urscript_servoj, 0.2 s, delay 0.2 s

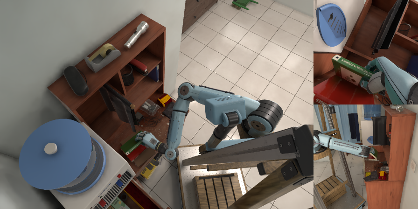R joints -45 109 56 107 -17 -105 -51, 272 567 97, 32 67 -67, 53 46 71, 17, tips 15 31 124, 22 63 124, 4 62 125, -12 62 122, -27 61 109. Torso joints 684. Camera -136 462 1357, 46 -2 -89, -8 -100 -2
servoj([-0.7782, 1.9022, 0.9824, 1.8623, -0.2947, -1.8267, -0.8827])
rq_move(210)
set_thumb([0.015, 0.031, 0.124])
set_index([0.022, 0.063, 0.124])
set_middle([0.004, 0.062, 0.125])
set_ring([-0.012, 0.062, 0.122])
set_little([-0.027, 0.061, 0.109])
set_torso([0.684])

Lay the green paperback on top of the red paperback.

servoj([-0.8100, 1.9088, 0.9611, 1.8646, -0.2708, -1.8567, -0.8482])
rq_move(202)
set_thumb([0.015, 0.030, 0.124])
set_index([0.022, 0.066, 0.124])
set_middle([0.004, 0.065, 0.126])
set_ring([-0.012, 0.064, 0.122])
set_little([-0.027, 0.063, 0.109])
